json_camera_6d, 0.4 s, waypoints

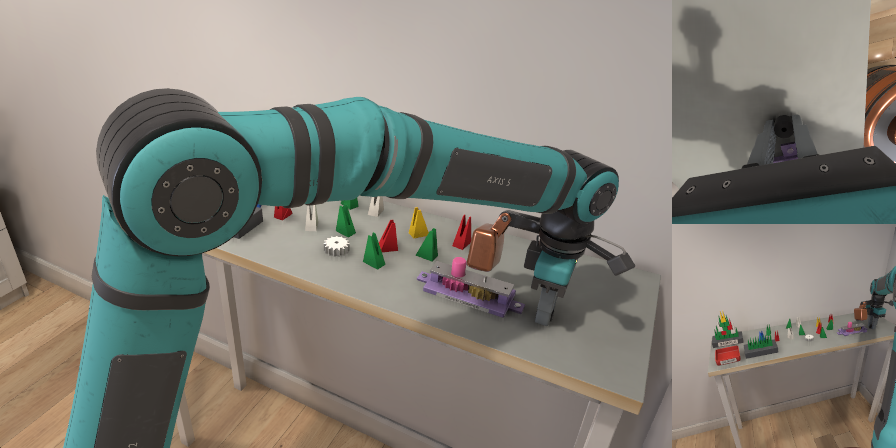R 335 139 871, 1 86 52, -51 45 -73, 24. Camera 587, -1 -86 -52
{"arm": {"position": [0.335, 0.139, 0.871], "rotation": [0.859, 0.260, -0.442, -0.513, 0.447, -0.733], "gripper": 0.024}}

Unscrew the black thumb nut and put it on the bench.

{"arm": {"position": [0.335, 0.140, 0.871], "rotation": [0.858, 0.260, -0.442, -0.513, 0.447, -0.733], "gripper": 0.044}}
